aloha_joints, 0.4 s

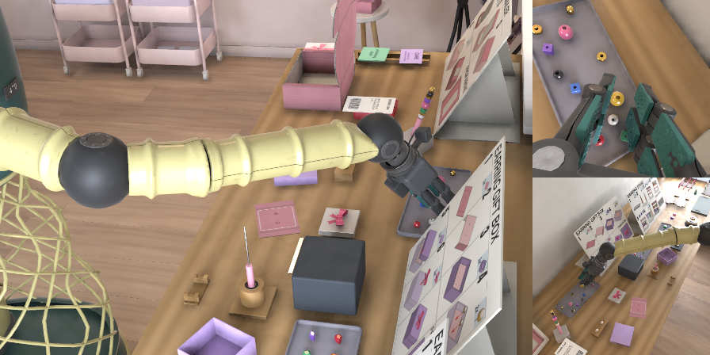R joints 85 24 85 58 94 45 -8, 1073 -63 62, 46 39 -80, 65 -76 1, 25. Torso joints 603. Camera 1055 -1343 945, -20 82 -54, 98 19 -8
[1.475, 0.411, 1.484, 1.020, 1.640, 0.778, -0.140, 0.22, 0.603]

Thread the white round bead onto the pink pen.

[1.458, 0.406, 1.482, 1.008, 1.639, 0.763, -0.149, 0.18, 0.603]
